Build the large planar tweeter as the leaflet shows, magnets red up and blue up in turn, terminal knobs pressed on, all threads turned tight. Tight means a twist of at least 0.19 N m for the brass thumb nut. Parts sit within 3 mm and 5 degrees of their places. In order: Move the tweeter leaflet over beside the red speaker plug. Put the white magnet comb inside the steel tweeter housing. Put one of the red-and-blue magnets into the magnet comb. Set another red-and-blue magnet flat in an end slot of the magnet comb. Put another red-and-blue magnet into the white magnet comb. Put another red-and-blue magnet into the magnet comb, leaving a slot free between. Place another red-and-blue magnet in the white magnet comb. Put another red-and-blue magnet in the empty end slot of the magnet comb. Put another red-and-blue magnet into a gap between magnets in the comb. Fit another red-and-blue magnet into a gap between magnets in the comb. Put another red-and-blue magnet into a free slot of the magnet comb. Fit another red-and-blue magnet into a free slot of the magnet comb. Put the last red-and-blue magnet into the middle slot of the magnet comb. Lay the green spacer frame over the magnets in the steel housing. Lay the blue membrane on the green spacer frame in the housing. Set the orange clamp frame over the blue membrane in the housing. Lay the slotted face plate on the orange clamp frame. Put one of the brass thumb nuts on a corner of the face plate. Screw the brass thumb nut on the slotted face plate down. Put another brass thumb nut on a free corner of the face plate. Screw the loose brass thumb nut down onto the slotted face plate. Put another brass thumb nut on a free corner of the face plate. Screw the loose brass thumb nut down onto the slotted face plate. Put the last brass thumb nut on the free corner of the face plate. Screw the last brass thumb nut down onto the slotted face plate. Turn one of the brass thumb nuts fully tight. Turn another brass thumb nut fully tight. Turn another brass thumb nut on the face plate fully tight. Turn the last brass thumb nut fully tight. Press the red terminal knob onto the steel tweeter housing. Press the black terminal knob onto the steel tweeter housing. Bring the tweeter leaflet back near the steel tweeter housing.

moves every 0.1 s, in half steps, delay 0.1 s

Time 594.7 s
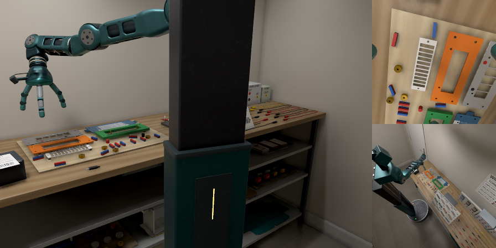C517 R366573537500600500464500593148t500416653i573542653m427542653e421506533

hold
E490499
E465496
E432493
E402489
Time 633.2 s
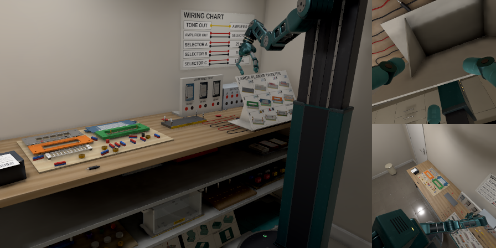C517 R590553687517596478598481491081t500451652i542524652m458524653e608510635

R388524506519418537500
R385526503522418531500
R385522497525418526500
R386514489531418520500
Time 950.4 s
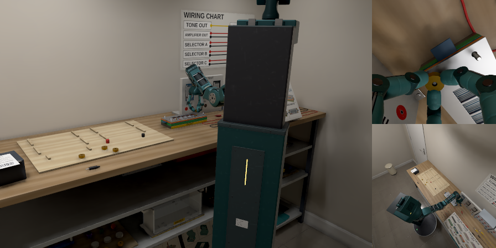C517 R520610688499600500437500422017t500483649i516509650m486508650e543573621

R502500499499546498500i501500500m499500500
R500498500500454500500t500499500
R500498500500402500500
R502498499502388499500t500496502i502501501m499501501
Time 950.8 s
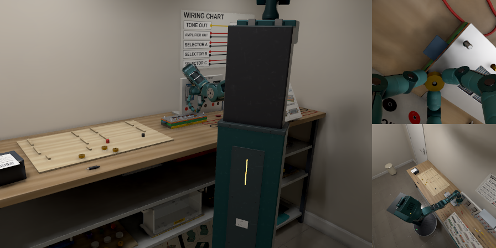C517 R520610688500600500447499415022t500481650i518510651m485509651e544575620

R502498499502386499500t500509497i485491493m514492493
R502498499500390500500t500522489i471484481m528484480
R503500501500454500500t500528483i466480472m535480470
R503500501501546502500m533481471
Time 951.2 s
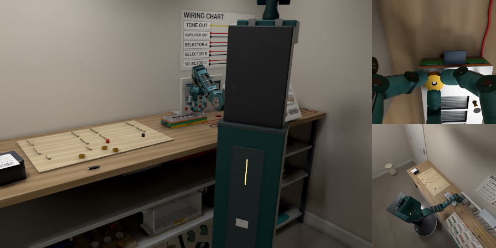C517 R520610688500600500510500401017t500483650i516509650m487508650e550583618

R503498501501600502500t500525484m533481472
R502498499500614500500t500522486i469482476m530483476
R502498499500614500500t500510495i484491491m515491491
R502498499500610500500t500499500i500500501m500500501
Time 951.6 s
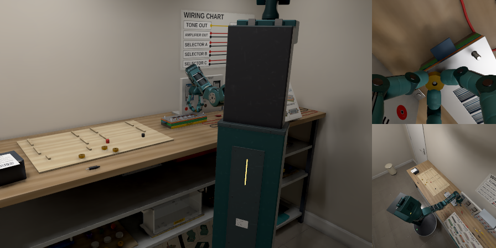C517 R520610688499600500445500416017t500483650i516509650m487508650e545577620

R502498499499546498500t500499500i501500500m499500500
R500498500499454498500t500499500i501501500
R499500498500402500500m500500499
R501500497502388499500t500496502i501501501m499501501
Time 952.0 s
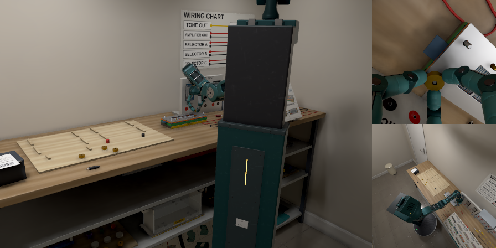C517 R520610688500600499447499415022t500481650i518510651m485509651e544575621

R502500499502388499500t500509497i485491493m515492493
R503500501500388500500t500522488i471483480m528484480
R503500501501420502500t500528482i465480471m535480470
R503498503501466502500t500526484
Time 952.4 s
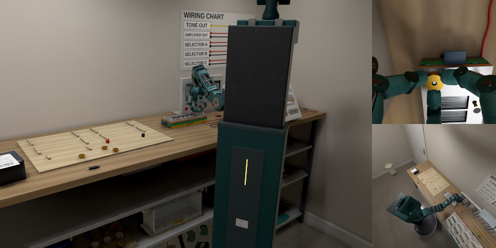C517 R520610687500600500520500402017t500483650i516509650m487508650e551583618

Rm533481472
Rt500524485
Rt500522487i468482476m530483476
Rt500510495i484491491m515491491
Rt500499500i499500500m501500500
Ri501500500m499500500
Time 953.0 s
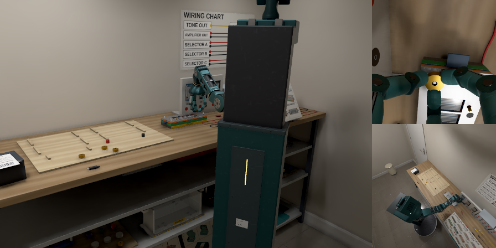C517 R520610687500600500523500403019t500482650i516509651m486508651e551583619

Rt500499500i501501500m499500500
Rt500499499i501501499m499500499
Rt500497500i503502500m498501499
Rt500493501i505503501m493504500
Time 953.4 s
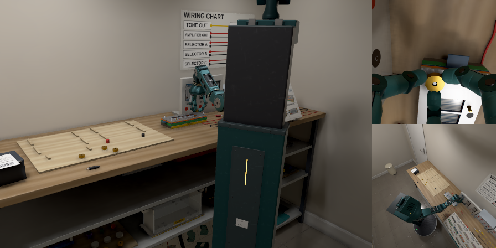C517 R520610688500600500523500403024t500480649i518511650m483510651e551583619

Rt500493502i506503501m491505501
Ri504503501
Rt500497502i501501501m498501501
Rt500502501i498499501m502499501
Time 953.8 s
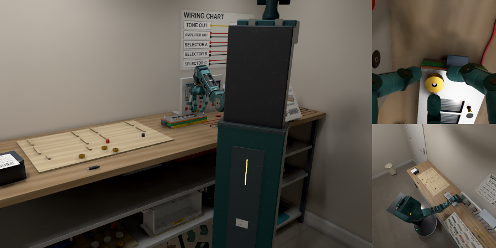C517 R520610688500600500523500403038t500473651i523514652m475514652e551583619

hold
Rt500501500i499500500m501500500
Rt500509497i489493495m511493495
Rt500503500i497498500m503498500
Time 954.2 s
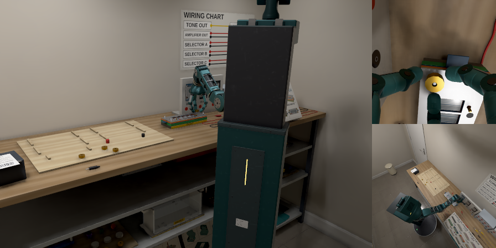C517 R520610688500600500523500403030t500477652i520511651m479512651e551583619

Rt500503501i498499501m502499501
Rt500501502i504502502m496502502
Rt500504501
Rt500509496i487493494m513493494
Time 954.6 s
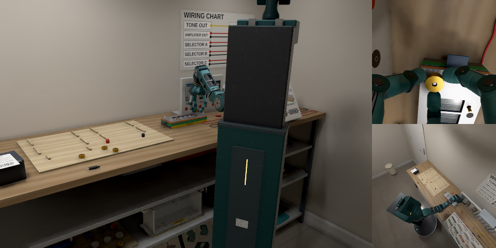C517 R520610688500600500523500403027t500481653i520511652m479512652e551583619

Rt500520488i472484482m528484483
Rt500529481i463479471m536479472
R499498498500502500500t500527483i466480473m532481475
R501498497500534500500t500520488i472484481m525485483
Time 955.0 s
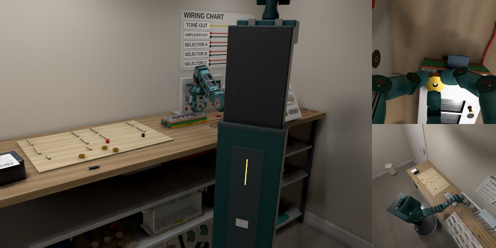C517 R520610688500600500522500403017t500485651i515509651m486508650e551583619

R501498497500580500500t500519489i473484481m524486484
R501498497500606500500t500522486i469482477m528484480
R499498498500612500500i470482478
R499498498500614500500t500511495i485491492m513492493
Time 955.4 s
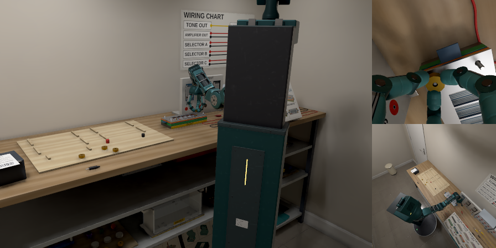C517 R520610688499600500455499411017t500484651i515509651m486508650e545577620

R499498498499612498500t500499500i500500501m500500501
R499498498501546497500t500499500i501500500m499501500
R497500499501456497500t500499500i501501500m499501500
R499500498500402500500t500499500i501501499m499501499
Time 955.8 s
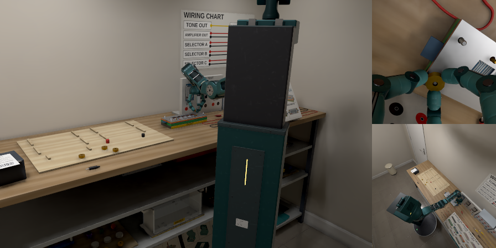C517 R520610688500600500431500428022t500481651i518510652m484509651e542571622

R502500499500388500500t500499501i500500501m499501501
R502500499500388500500t500512495i484491492m514492493
R502500499500392500500t500524487i470483480m528484481
R500500500502454499500t500530480i464479470m535480471
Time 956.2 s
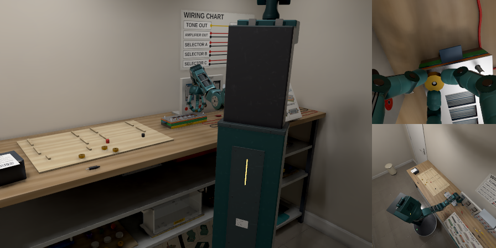C517 R520610688500600500507500400018t500483651i516509651m486508650e550582619

R502500499500546500500i465480471m533481472
R502498499498598501500t500527483m532482474
R502498499500612500500t500522487i470483478m527485480
R501498497502616499500t500510495i485491492m513492493
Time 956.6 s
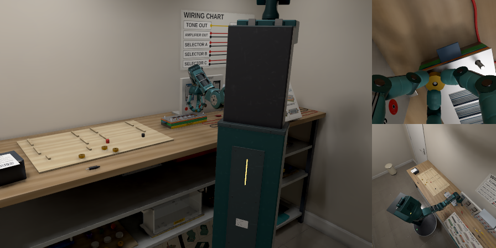C517 R520610688499600500455499411016t500484650i516509651m486508650e545577620

R501498497500612500500t500499500i499500500m501500500
R499498498499546498500t500499500i501500500m499500500
R499500498499456498500t500499500i501501500m499501500
R499500498500402500500t500499499i501501499m499501499
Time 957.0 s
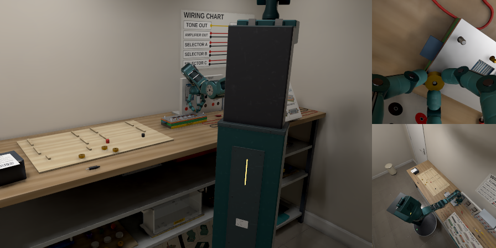C517 R520610688499600500431499428022t500481651i518510652m485509651e542571622

R504500499502388499500t500499501i500500501m498501501
R503500501502388499500t500512495i484491492m514492493
R503500501500390500500t500524487i470483480m528484481
R501500502500454500500t500530481i465480470m535480471
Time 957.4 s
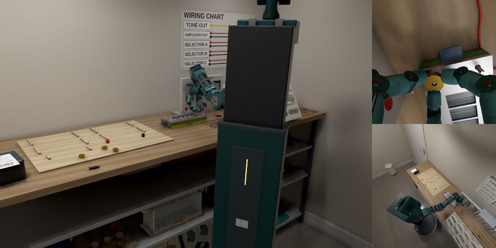C517 R520610688500600500508500400018t500483651i516509651m486508650e550582619

R503498501501546502500t500528482m533481472
R502498499501598502500t500526483i465480471m532481473
R502498499500612500500t500521487i470483478m527484479
R502498499499614498500t500510495i485492492m513492492
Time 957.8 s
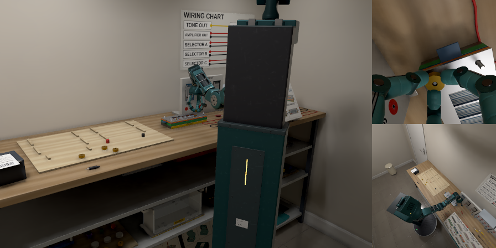C517 R520610688499600500464500407016t500484650i516509651m487508650e547580619

R502498499499610498500t500499500i500500501m501500500
R501498497502546499500i501500500m499500500
R499498498502456499500t500499500i501501500m499500500
R499500498500402500500
